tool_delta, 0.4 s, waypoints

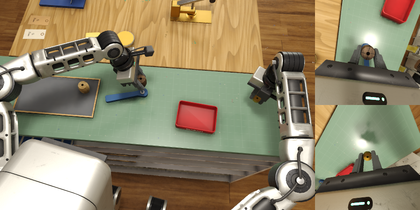R 336 747 346, 0 100 0, 82 0 -58, 23. L -56 745 407, 35 94 -2, -7 0 -100, 35. Base. Camera 843, 0 92 39, 100 0 0

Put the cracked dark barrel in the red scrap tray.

R500500500500500500477 L625560562500500500465
